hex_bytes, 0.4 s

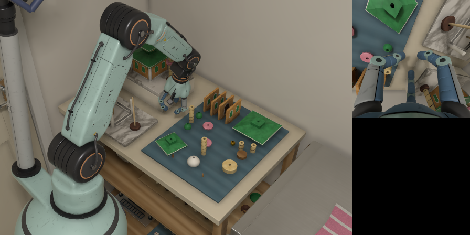R -13 1077 1237, -18 98 12, -65 -21 73, 43, tips 0 -23 147, 21 12 147, -36 21 147. Base. Camera 1180, 0 67 74, 100 0 0

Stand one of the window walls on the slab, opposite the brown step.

39D78070AA22641705C5580080D7F47EE7F77F38387E57F5800800800
